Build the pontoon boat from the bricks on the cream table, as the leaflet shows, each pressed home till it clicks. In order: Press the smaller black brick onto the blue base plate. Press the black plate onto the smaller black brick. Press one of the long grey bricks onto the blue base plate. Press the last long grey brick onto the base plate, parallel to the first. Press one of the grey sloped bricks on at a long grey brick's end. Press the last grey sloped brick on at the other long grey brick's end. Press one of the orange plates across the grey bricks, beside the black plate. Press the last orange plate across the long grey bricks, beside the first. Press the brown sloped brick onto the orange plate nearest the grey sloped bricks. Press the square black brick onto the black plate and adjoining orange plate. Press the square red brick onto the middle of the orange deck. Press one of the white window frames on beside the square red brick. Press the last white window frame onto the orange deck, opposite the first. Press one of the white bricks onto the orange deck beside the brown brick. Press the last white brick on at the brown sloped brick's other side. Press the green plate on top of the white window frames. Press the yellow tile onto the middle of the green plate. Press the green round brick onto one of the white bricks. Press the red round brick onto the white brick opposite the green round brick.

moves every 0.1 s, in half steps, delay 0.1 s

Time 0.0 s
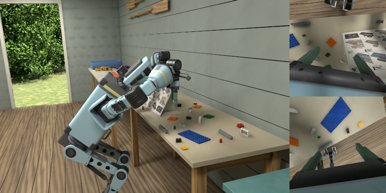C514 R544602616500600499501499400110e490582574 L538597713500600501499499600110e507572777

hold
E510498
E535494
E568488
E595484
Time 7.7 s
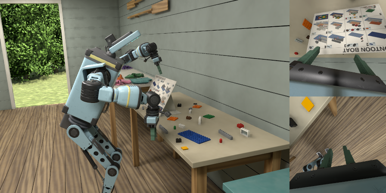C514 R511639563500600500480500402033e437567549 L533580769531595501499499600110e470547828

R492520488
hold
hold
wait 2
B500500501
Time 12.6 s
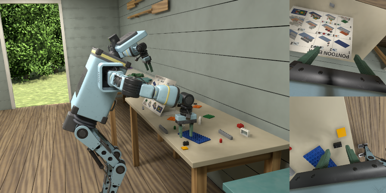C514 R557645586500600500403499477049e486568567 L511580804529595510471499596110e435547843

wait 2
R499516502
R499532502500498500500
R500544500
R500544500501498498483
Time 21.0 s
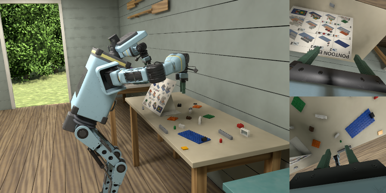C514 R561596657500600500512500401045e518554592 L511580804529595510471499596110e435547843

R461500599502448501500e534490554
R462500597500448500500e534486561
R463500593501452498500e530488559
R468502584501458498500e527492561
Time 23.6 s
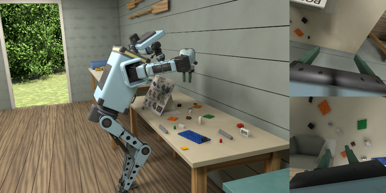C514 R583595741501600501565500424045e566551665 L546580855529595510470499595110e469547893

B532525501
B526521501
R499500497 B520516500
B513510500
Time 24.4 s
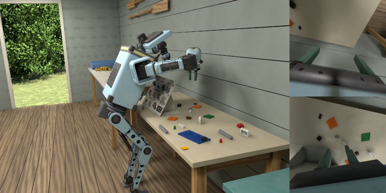C514 R597595759500600501565500424045e579551684 L559580873529595510470499595110e482547912

hold
hold
Re496486499
Re492470498
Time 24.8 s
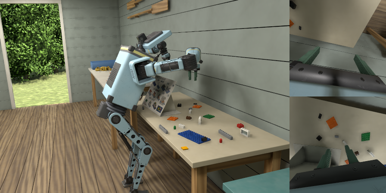C514 R596595759501600501565500424045e578551683 L559580873529595510470499595110e482547912

Re490460499
Re488456498
Re487452502
Re486454504
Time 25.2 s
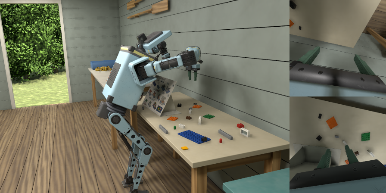C514 R596595759501600501565500424045e577543683 L559580873529595510470499595110e482547912

R500500500e487460507
Re491476501
hold
hold
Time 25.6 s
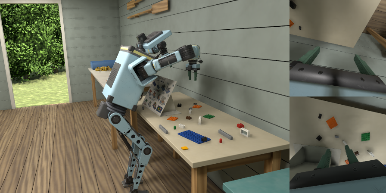C514 R596595759500600501565500424045e574535684 L559580873529595510470499595110e482547912

hold
R503518509500506500488
R507542523500514500500
R513570546500526500500
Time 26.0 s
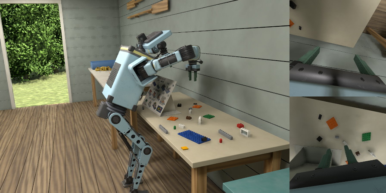C514 R597598760500600501563500422035e575536685 L559580873529595510470499595110e482547912

R519588571500540500500e530526577
R523598585500548500500e531534594
R524600589500550500500e527542601
R523600591502552501500e522552603
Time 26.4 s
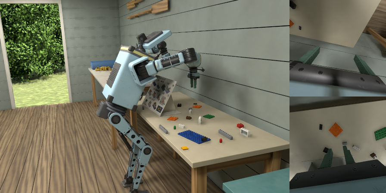C514 R601617776500600500537500407033e581542700 L559580873529595510470499595110e482547912

R524598589503552499500e513558605
R523596587501550498500
R522588583501546498500
R515564559501532498500
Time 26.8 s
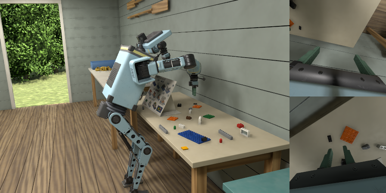C514 R605638795500600500501500400033e583554722 L559580873529595510470499595110e482546912

R511536533503520499500
R507514513
hold
hold
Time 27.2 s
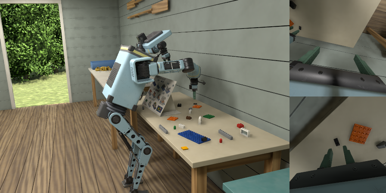C514 R607645801500600501488501401033e582562733 L559580873529595510470499595110e482546912

hold
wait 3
R504520501500494500500
R506542500498490499500
R506558500498486499500
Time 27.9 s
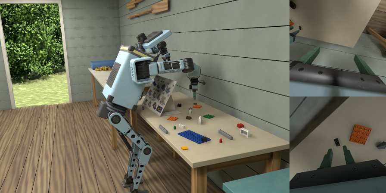C514 R608646801501600501489501401033e582563733 L559580873529595510470499595110e482546912

R510558501500484500500
R506544500500488500500
R503522499
R500508500
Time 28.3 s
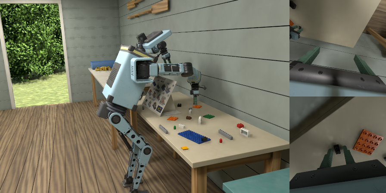C514 R609658801500600501499501400033e581571736 L559580873529595510470499595110e482546912

hold
hold
hold
R500500500
R500496500500500500467
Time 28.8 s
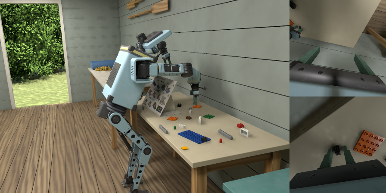C514 R609658801501600500500500400033e581571736 L559580873529595510470499595110e482546912

hold
R499496502
hold
hold
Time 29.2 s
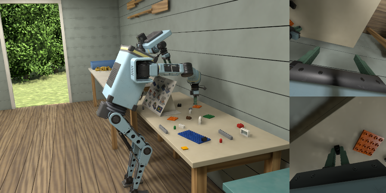C514 R609658801501600500500500400015e581571736 L559580873529595510470499595110e482546912

hold
R505466485500508500500
R510432463500520500500
R517426426500538500500e517434426
R523446394501554503500e514440404
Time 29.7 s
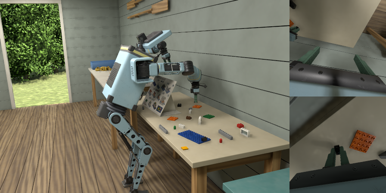C514 R610650798501600500493500400015e583566731 L559580873529595510470499595110e482546912

R526470378501562503500
R528488372499564502500
R526500372499564502500
R528502372500566500500
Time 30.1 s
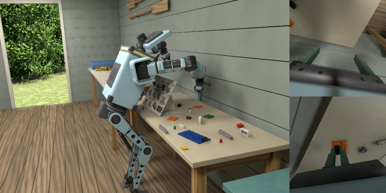C514 R616643773501600500452501412015e584556710 L559580873529595510470499595110e482547912

R528502372500566500500
R527500374500564500500e478508405
R528500372500564500500e475510412
R528500372500564500500e470508417
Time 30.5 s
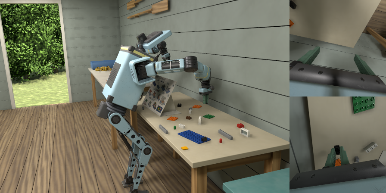C514 R622643746501600501416501445015e581556688 L559580873529595510470499595110e482547912

R529500375500564500500e468520423
R527500374500564500500e467518431
R528500372500566500500
R528500372500564500500
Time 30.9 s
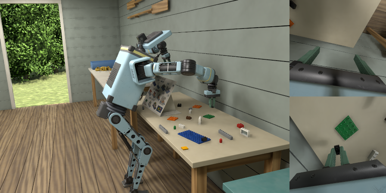C514 R628643719501600501400501491015e574559671 L559580873529595510470499595110e482547912

R528502372500564500500
R527500374500564500500
R529500377500564500500
R527500383500560500500e493504489
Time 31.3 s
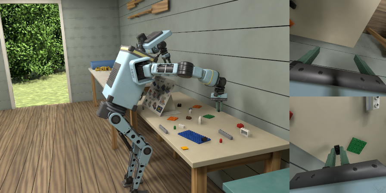C514 R634643692501600501408500538015e568561661 L559580873529595510470499595110e482547912

R518500416500542500500e499500497
R512498449498524499500e500502500
R505500478498512499500e501508498
R502498494e499502497
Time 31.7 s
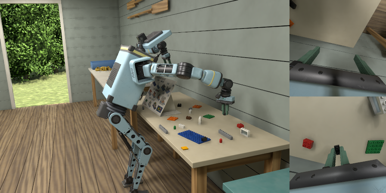C514 R639643673500600501425500566015e566562660 L559580873529595510470499595110e482547912

hold
hold
B499499499
B496496495
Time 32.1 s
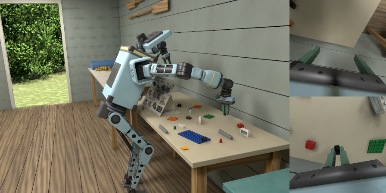C514 R639643672501600501427500568015e566563659 L559580873529595510470499595110e482547912

B490490487
B483482478
B477476470
B472472463
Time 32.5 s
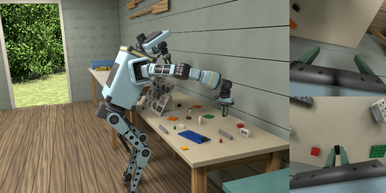C514 R633643662501600500429500570015e560562651 L560581865529595508474499596110e484547906

B468469459
B467468458
B469469459
B471471462
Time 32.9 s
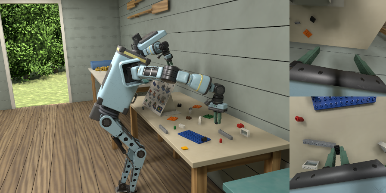C514 R610643626501600501438500578015e536563625 L562580837530595505485499599110e492547887

B475475468
R502500502 B481481475
B488488483
B495495492
